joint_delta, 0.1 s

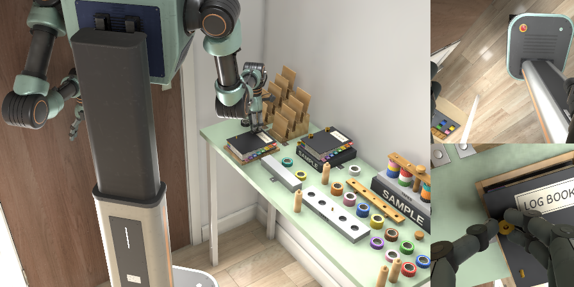R joints 8 4 77 2 -88 148, 447 -273 58, -5 -3 -100, -85 -52 6, 5, tips 0 -11 145, 12 10 145, -12 12 146. L joints -53 1 136 0 -83 90, 140 243 138, -1 1 -100, -2 -100 -1, 126, tips 0 75 145, 12 -74 147, -12 -74 147. Torso joints 911. Base. Camera -1226 -571 1206, 78 21 -58, 25 -97 -2

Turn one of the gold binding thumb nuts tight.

R501504500512498631495t500518491i500489495m500487495 L499502500501501501500 B500500500
